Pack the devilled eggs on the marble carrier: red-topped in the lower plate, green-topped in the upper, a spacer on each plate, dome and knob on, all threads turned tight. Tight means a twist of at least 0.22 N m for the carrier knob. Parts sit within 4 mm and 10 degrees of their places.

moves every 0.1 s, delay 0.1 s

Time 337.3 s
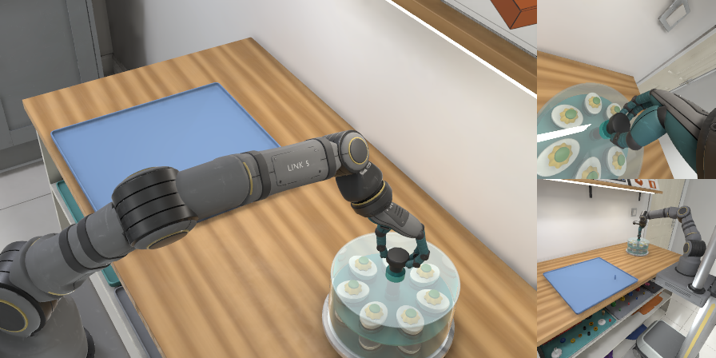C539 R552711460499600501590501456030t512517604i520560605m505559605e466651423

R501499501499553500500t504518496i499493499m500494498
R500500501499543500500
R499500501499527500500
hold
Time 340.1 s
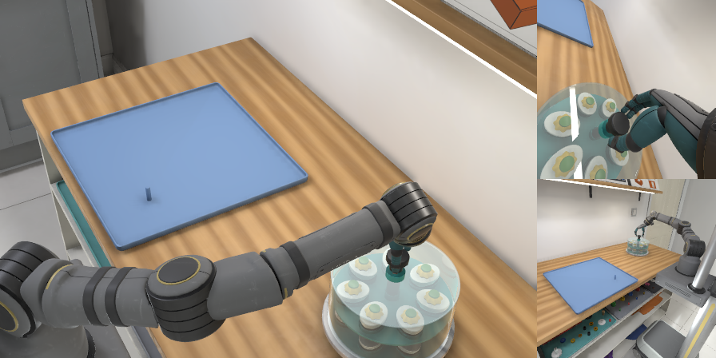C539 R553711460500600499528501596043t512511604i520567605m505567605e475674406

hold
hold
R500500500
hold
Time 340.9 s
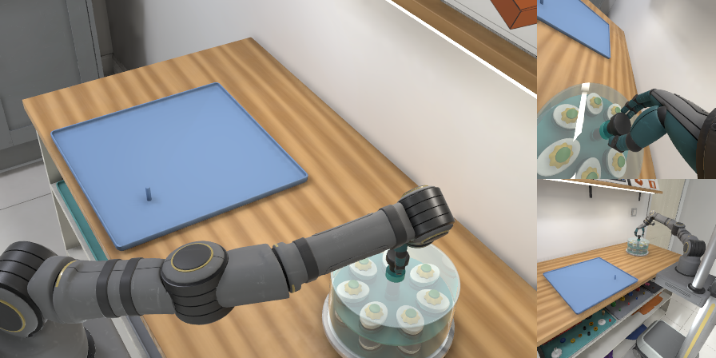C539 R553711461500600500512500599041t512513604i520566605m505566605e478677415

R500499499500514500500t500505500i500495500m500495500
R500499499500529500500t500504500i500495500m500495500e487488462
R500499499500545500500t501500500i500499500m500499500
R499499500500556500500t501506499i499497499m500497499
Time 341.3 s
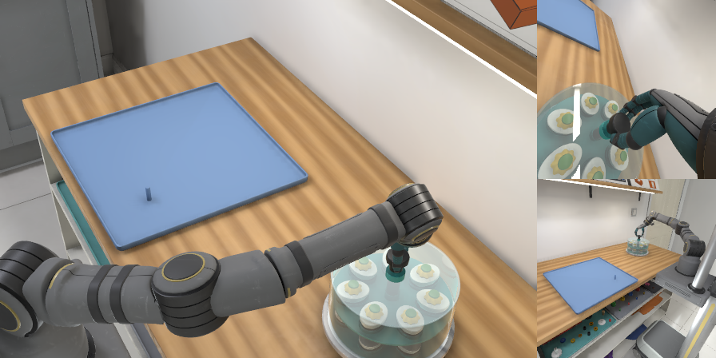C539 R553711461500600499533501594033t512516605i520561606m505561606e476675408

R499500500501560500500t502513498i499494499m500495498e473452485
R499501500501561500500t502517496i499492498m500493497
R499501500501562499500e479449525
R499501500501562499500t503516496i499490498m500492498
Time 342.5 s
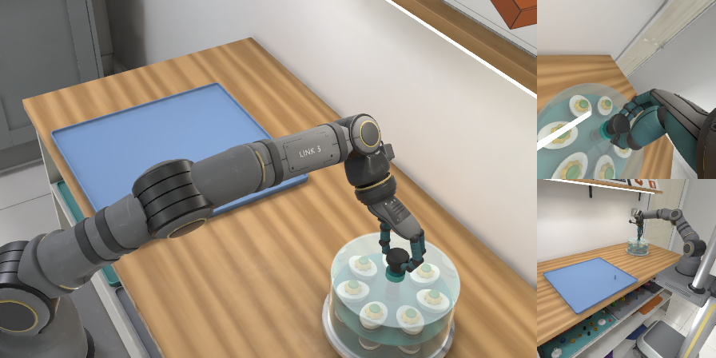C539 R553711460499600501563502423030t511517604i520559605m505559605e469656431

R500500501499528500500
hold
hold
hold
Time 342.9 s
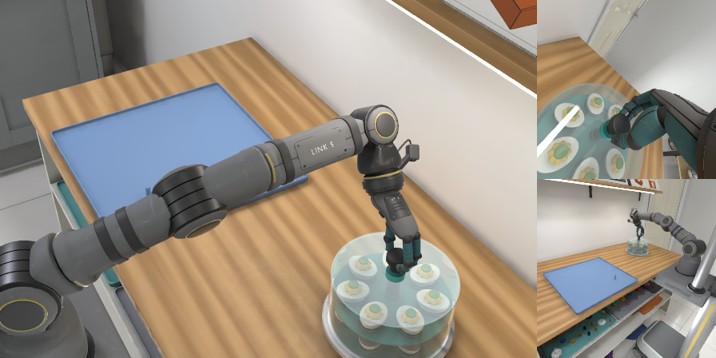C539 R552711461500600501537501407030t510517604i520560605m505559605e473668444

Rt506518496
Rt505515497i499493499m500494499
R500500500500499500500t502506499i499497499m500498499
R501500500500497500500t499500500i500501500m500501500
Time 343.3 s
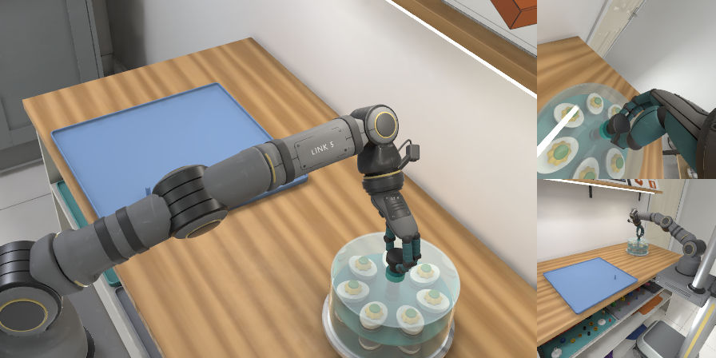C539 R552711461500600501536501407030t511517604i520560605m505560605e473668444

R501500500500493500500t500499500
R501500500500488500500t500498500i500501500m500501500
R501500500500474500500t500498500i500502500m500502500e492471469
R500500500500458500500t500496500i500504500m500505500
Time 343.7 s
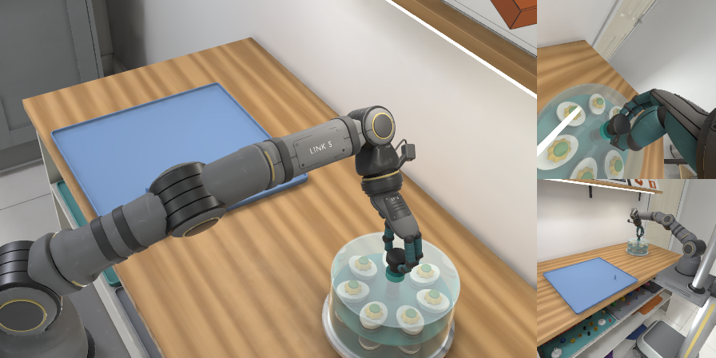C539 R553711461500600500545501411034t510515604i520562605m505561605e472665442

R499499499500446500500t501496500i500505500m500505500
R498499500500440500500t502498500e479464449
R498500500500438500500
R499500500501438500500
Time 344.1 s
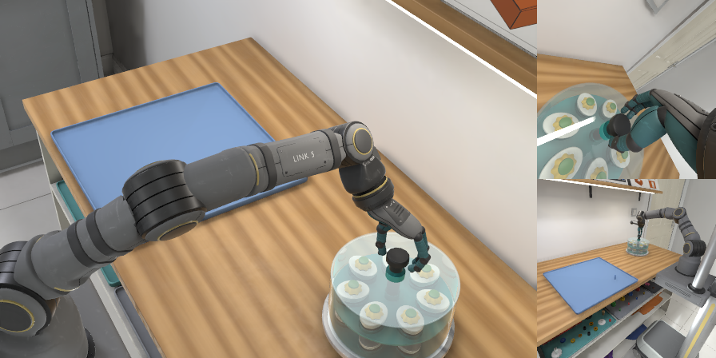C539 R553712461499600500588501453043t512511605i520566605m505566605e467652427

R499499500501438500500e492502450
R500498500501438500500t500501500m501500500
R501498500501438499500
R502497499501438499500e516546459
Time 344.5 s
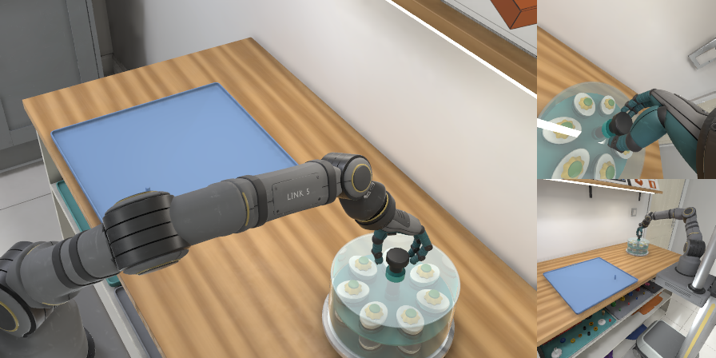C539 R552712461498600499597502523043t512512604i520567605m505567605e464651411

R502498498502439499500
R502498498502439500500
R502500498502442500500
R501501499501445500500
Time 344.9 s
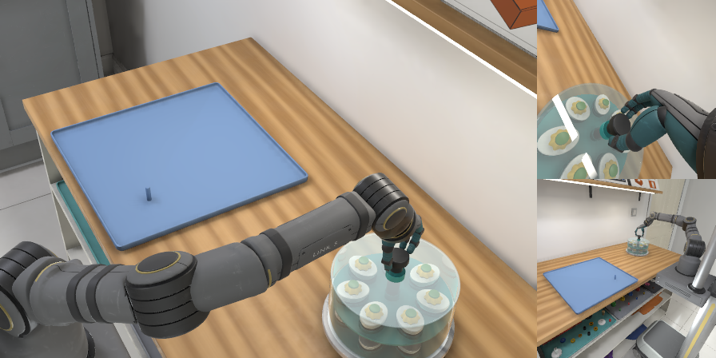C539 R552711461500600499558501581042t512512605i520567605m506567605e470666400

R500502500501454500500
R499502500500470500500
hold
R499500500
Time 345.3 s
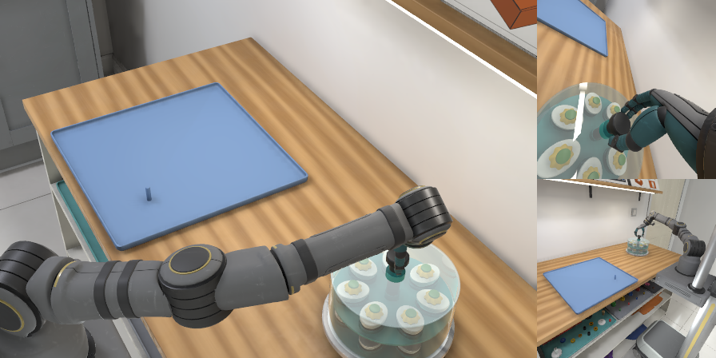C539 R553711461500600500514500599042t512512605i520567605m506567605e477677413

R500499500500499500500
hold
hold
R500500500500501500500t500502500i500498500m500498500
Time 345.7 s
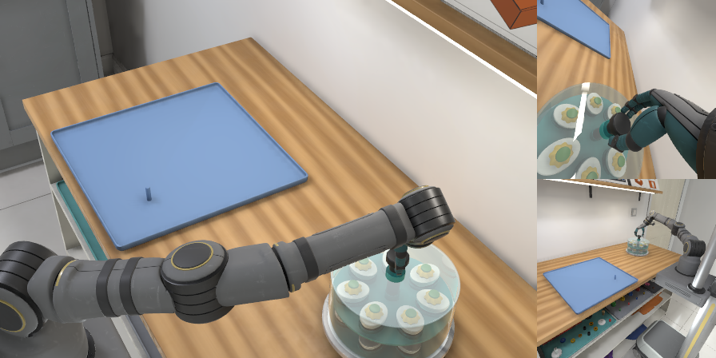C539 R553711461500600500511500599042t512512605i520567605m506567605e478677415

R500500500500503500500t500505500i500495500m500495500
R500500500500507500500
R500499500500514500500t500505500i500495500m500495500
R500499499500529500500t500499500i500495500m500495500e487488462
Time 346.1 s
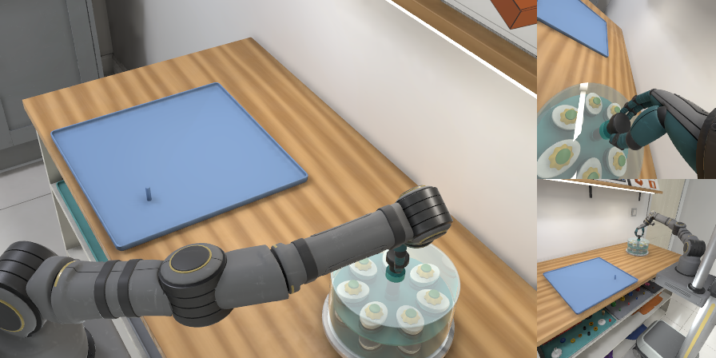C539 R553711461500600500516500599034t512516605i520562605m506562605e478677413

R500499499500545500500t501502500i500499500m500499500
R499499499500556500500t502509498i499497499m499497498
R498500500501560500500t502516497i499494499m499495498e473452485
R498501500501561499500t502517496i499492498m499493498
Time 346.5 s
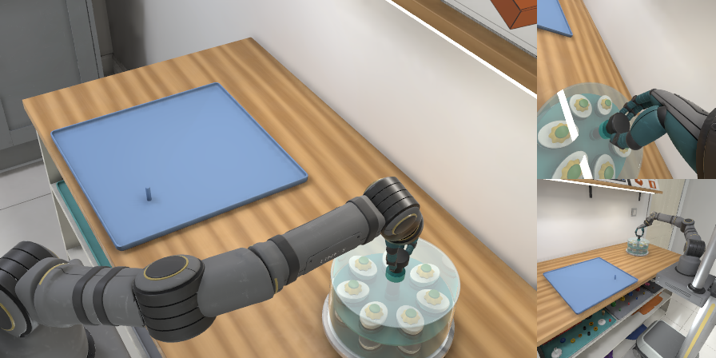C539 R553711461499600498563502578031t512517604i520561605m505561605e472670402

R499501501501561499500i499491498m500492498
R500500500501562499500e484457541
R500500500500562499500t504515497
R501500500500563499500
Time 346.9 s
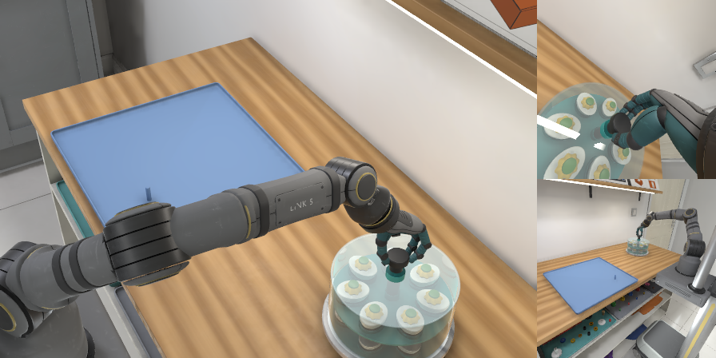C539 R552711461499600500598501518030t511518604i521561605m505561605e464652408

R501499500499563499500e508501549
R501499500499563499500
R501500501499562499500
R501500501499558499500
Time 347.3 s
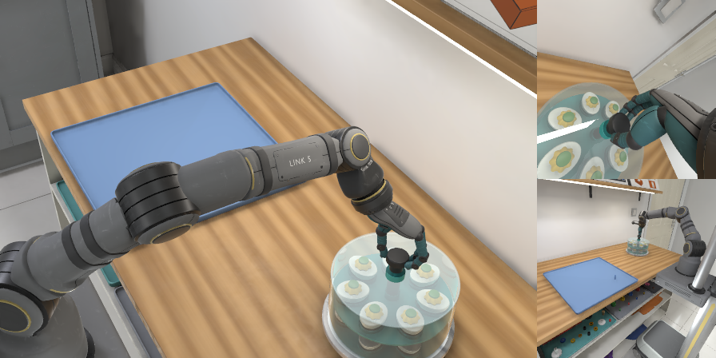C539 R552711460499600501585502448030t512517604i521560605m505559605e466651424

R501500501499553499500
R500500501499543500500
R500500501499527500500t505518496
hold
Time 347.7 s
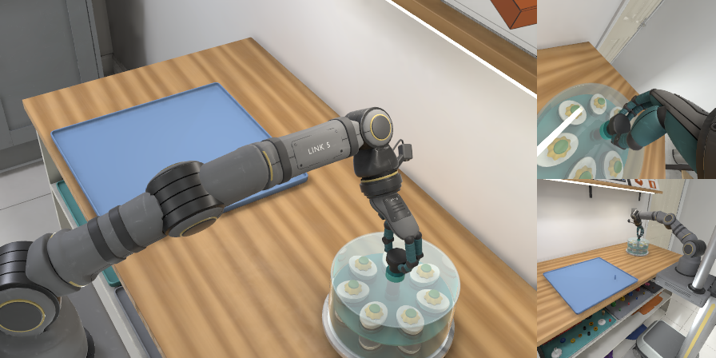C539 R553711461500600501542501409030t510517604i520559605m505559605e472663440

hold
R500500500
hold
hold
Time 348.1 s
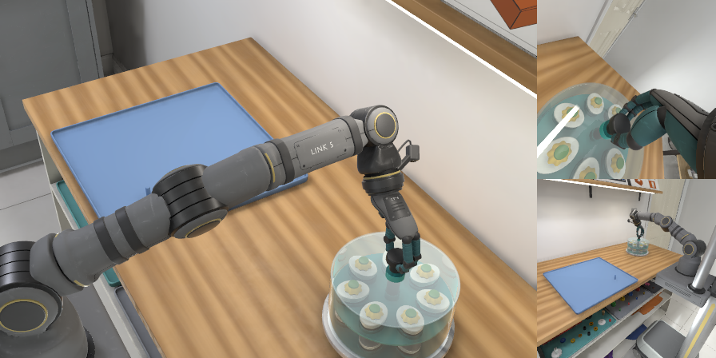C539 R552711461500600501536501407030t511517604i520560605m505560605e473668444

R501500500500499500500t505514497i499494499m500495498
R501500500500497500500t502505499i499498499m500498499
R501500500500492500500t500499500i500501500m500501500
R501500500500485500500t500499500i500501500m500501500
R501500500500470500500t500499500i500502500m500502500e491467466
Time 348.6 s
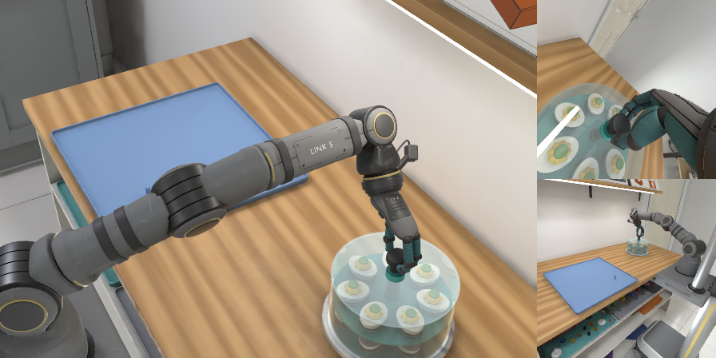C539 R553711461500600501539501408032t511516604i520561605m505560605e473666443

R500500500500455500500t500498500i500502500m500502500
R499499500500444500500t500496500i500505500m500505500
R498499500500440500500t501497500e479467450
R498499500500438500500
